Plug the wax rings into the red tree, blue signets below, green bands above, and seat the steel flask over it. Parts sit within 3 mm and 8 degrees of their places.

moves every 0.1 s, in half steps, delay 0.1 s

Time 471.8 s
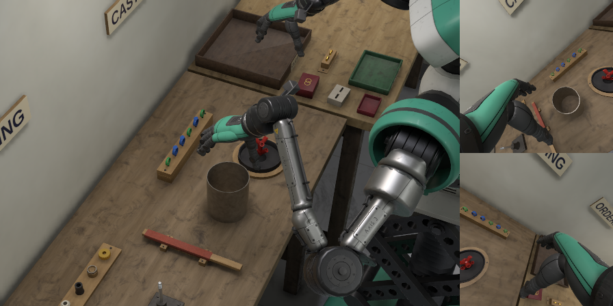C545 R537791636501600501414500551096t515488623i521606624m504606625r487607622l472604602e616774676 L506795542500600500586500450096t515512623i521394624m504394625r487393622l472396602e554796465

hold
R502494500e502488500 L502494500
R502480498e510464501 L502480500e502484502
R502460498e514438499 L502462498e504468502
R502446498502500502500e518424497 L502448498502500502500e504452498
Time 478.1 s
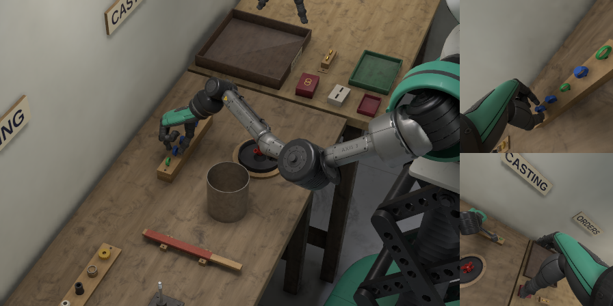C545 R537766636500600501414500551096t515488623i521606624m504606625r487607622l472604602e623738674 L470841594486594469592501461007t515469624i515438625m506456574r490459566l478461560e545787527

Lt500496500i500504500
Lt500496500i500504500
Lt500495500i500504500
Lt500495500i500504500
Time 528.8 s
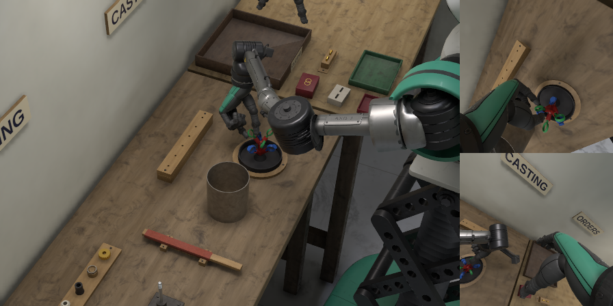C545 R537766636500600501414500551096t515488623i521606624m504606625r487607622l472604602e623738674 L518834603540575448573439469010t515471625i515436626m506456574r490460566l479460559e538769539

L478428502510516501500
L485418487514524501500
L490416475518530501500e472468436
L492420469518534499500
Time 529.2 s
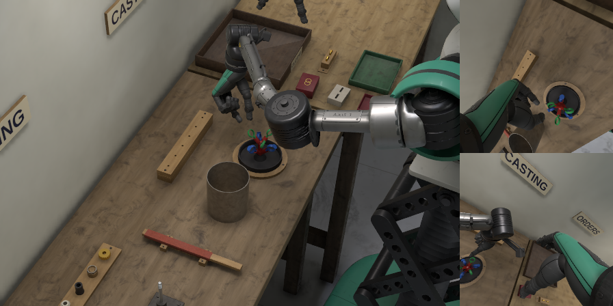C545 R537766636500600500414500551096t515488623i521606624m504606625r487607622l472604602e623738674 L513821604535578448570441458010t515471625i515436626m506456574r490460566l479461559e535764536

L492426465518534499500
L491442461518534499500
L489458457520534499500
L487480451518534497500
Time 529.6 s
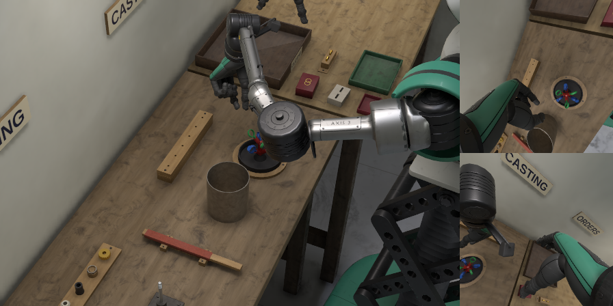C545 R537766636500600501414500551096t515488623i521606624m504606625r487607622l472604602e623738674 L511806597522585452556449435010t515471625i515436626m506456574r490460566l479461559e531759521

L486500447518534497500
L484520441518534499500
L483536435520532499500
L483546435518532499500
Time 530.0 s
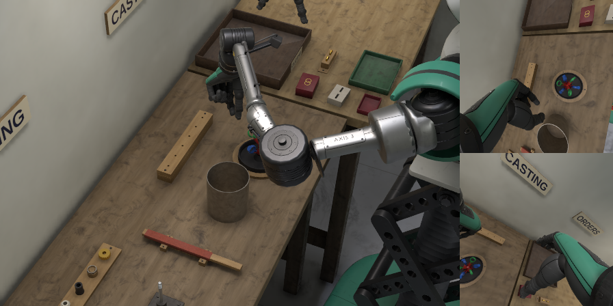C545 R537766636500600500414500551096t515488623i521606624m504606625r487607622l472604602e623738674 L507806586512591460537458417010t515471625i515436626m506456574r490460566l479461559e532760505

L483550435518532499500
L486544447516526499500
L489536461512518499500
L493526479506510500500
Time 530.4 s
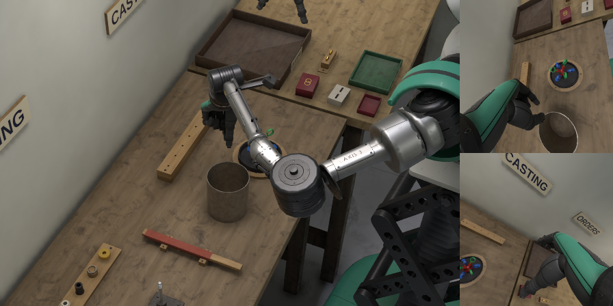C545 R537766636500600501414500551096t515488623i521606624m504606625r487607622l472604602e623738674 L503816574505595470517469406010t515471625i515436626m506456574r490460566l479461559e537763489

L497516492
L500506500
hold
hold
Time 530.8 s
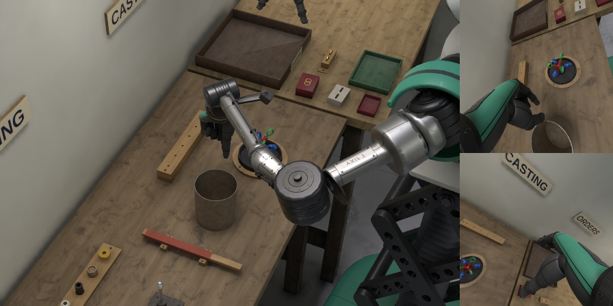C545 R537766636500600501414500551096t515488623i521606624m504606625r487607622l472604602e623738674 L502820571503596472513472405010t515471625i515436626m506456574r490460566l479461559e538764486

hold
L487502483t500498500i500501500e501490492
L474506466
L465508455
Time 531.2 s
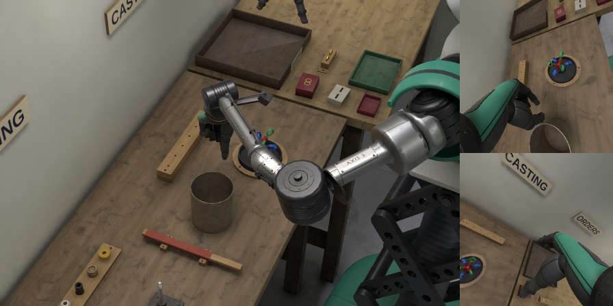C545 R537766636500600501414500551096t515488623i521606624m504606625r487607622l472604602e623738674 L500820569504596472513472405008t515470625i515437626m506456574r490460566l479461559e538763486

L465514455
L476528468
L491542485
L498548498
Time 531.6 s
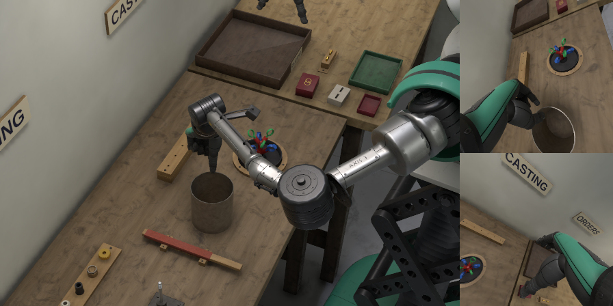C545 R537766636500600501414500551096t515488623i521606624m504606625r487607622l472604602e623738674 L494825561504596472513472405007t515469625i515437626m506456574r490460566l479461559e540763483

L500544502t500496500i501504500
L502540500t500494500i501506500
L500532498t500494500i501506500
L500520498t500494500i501506500
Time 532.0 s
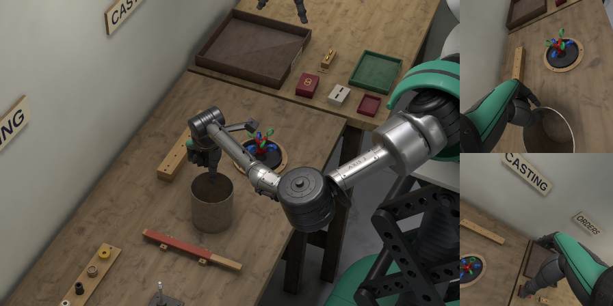C545 R537766636500600501414500551096t515488623i521606624m504606625r487607622l472604602e623738674 L494834561504596472513472405001t515465625i516442626m506456574r490460566l479461559e540766484

Lt500494500i501506500
Lt500494500i500504500
Lt501488495i502514494r500500499l500500499
Lt504471485i506529484m500500497r500500497l500500498
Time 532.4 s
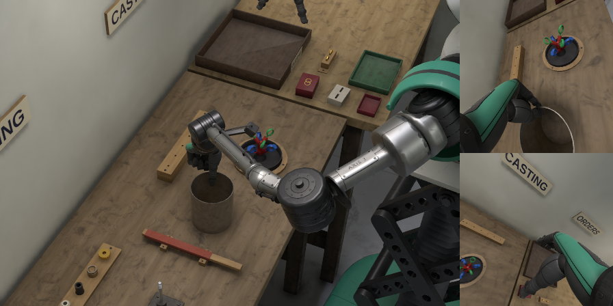C545 R537766636500600501414500551096t515488623i521606624m504606625r487607622l472604602e623738674 L494835561504596472513472405000t515460626i516445627m506456574r490460566l479461559e540767484

Lt507459472i510541470l501500497
Lt507459472m500500497r500500497
L500494502t506458472i509540471m500500497r500500497l501499497
L500480502t506458473m500500497r500500497
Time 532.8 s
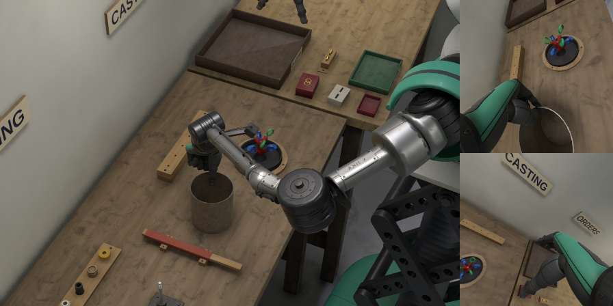C545 R537766636500600501414500551096t515488623i521606624m504606625r487607622l472604602e623738674 L494836561504596472513472405000t515458624i517447625m506456571r490460563l479461556e540767484

L500462502i510541471m500500497r500500497l500500498
L500438500m500500497r500500497l500500498
L502418500
L506406504m500500497r500499497l500499498
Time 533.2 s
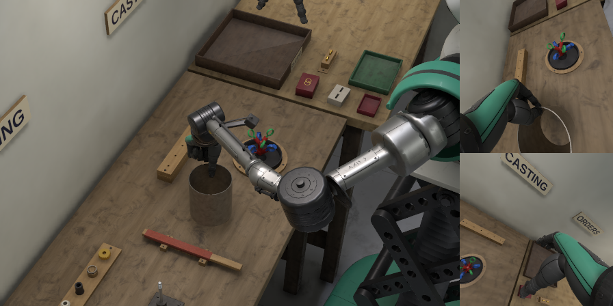C545 R537766636500600501414500551096t515488623i521606624m504606625r487607622l472604602e623738674 L494827561504596473513472405000t515458623i516447625m506456567r490460559l479460553e540765483

L509404515e490470501
L522418536m500500497e485476515
L532434556
L543460575m500499498r499499499l500499499
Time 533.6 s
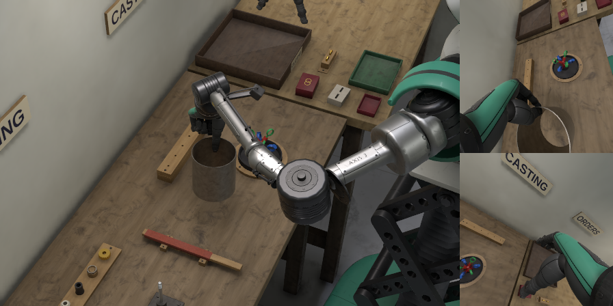C545 R537766636500600501414500551096t515488623i521606624m504606625r487607622l472604602e623738674 L497809566503596473513473405000t514458623i516447625m506456564r490459557l479460552e538759483

L548480582
L552494586
L550498584t508459474r500498499
L550498584498502500500
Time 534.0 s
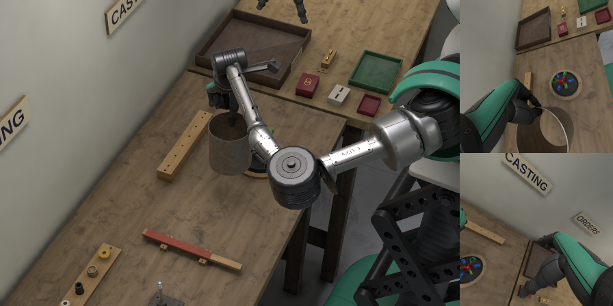C545 R537766636500600501414500551096t515488623i521606624m504606625r487607622l472604602e623738674 L507806583504596473513472405000t514458623i516447625m506455562r490459556l478459551e535761493

L550498584e485506567
L550498586e489504569
L550498582e493504570
L543498571e496502562
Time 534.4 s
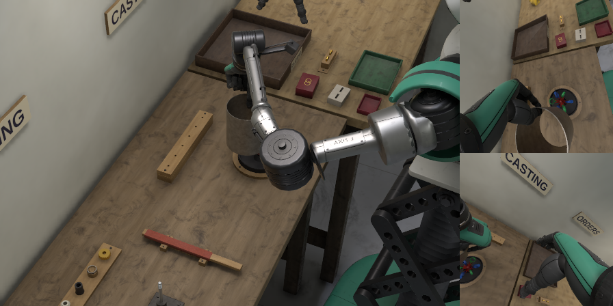C545 R537766636500600501414500551096t515488623i521606624m504606625r487607622l472604602e623738674 L518806601504596472512472405000t514458623i516447625m506455562r490457556l478459551e532763507

L534500557
L523498538
L516496523
L507496511
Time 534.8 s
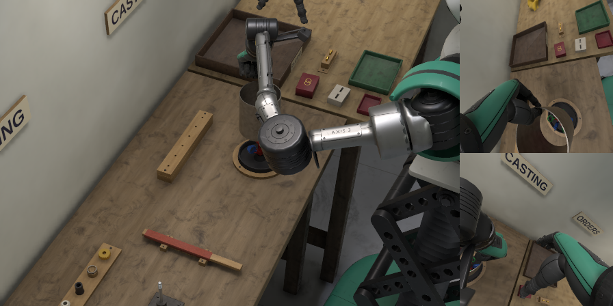C545 R537766636500600501414500551096t515488623i521606624m504606625r487607622l472604602e623738674 L524807611503596472512472405000t514458623i516447625m506455562r490457556l478459551e532764518

hold
hold
hold
L500498498498500500500
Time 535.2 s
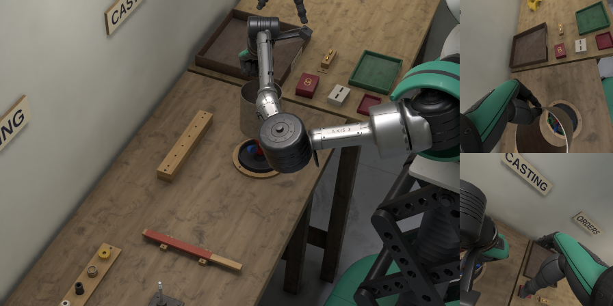C545 R537766636500600501414500551096t515488623i521606624m504606625r487607622l472604602e623738674 L525807612503596472512472405000t514458623i516447625m506455562r490457556l478459551e532764519

L502498498
L504500496502500500500
L509506493506500500500
L507520492506500500500
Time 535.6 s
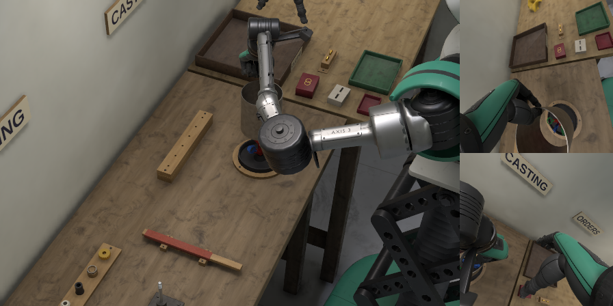C545 R537766636500600501414500551096t515488623i521606624m504606625r487607622l472604602e623738674 L525807612503596474512473404000t514458623i516447625m506455562r490457556l478459551e532764518

L506532494504500500500
L502532498
L502524500
L502514502
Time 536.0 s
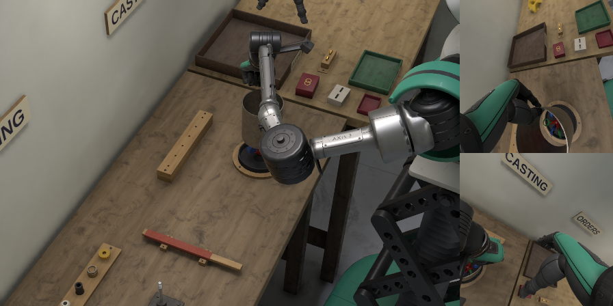C545 R537766636500600501414500551096t515488623i521606624m504606625r487607622l472604602e623738674 L526814611503597477512477404000t514458623i516447625m506455562r490457556l478459551e533767515

L502508500
Lt509459474
hold
hold
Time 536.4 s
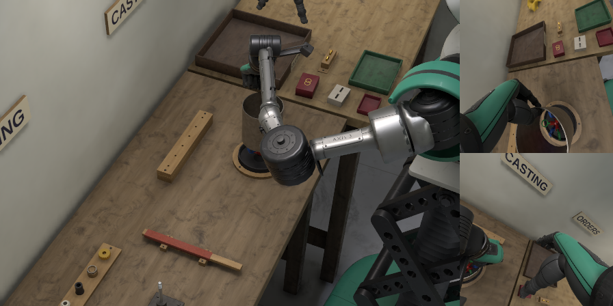C545 R537766636500600501414500551096t515488623i521606624m504606625r487607622l472604602e623738674 L526816611503597477512476404000t514458623i516447625m506455562r490457556l478459551e533768515

hold
hold
hold
hold
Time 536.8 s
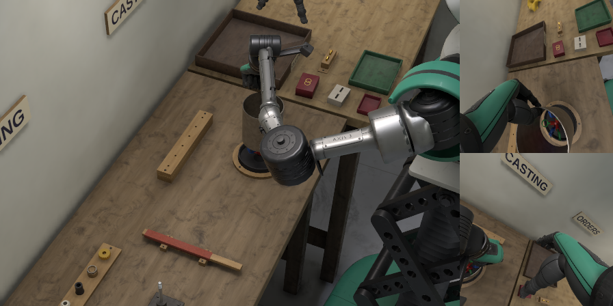C545 R537766636500600501414500551096t515488623i521606624m504606625r487607622l472604602e623738674 L526816611503597477512476404000t515458623i516447625m506455562r490457556l478459551e533768515

hold
L500508502
L500524504
L500538502
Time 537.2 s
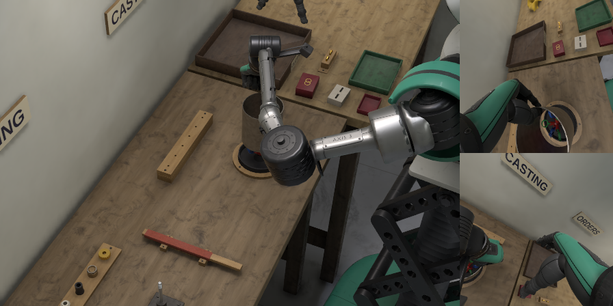C545 R537766636500600501414500551096t515488623i521606624m504606625r487607622l472604602e623738674 L526817611503597477512476404000t515458623i516447625m506455562r490457556l478459551e534768515

L500542500
L502540498
L502534500500498502500
L502522500
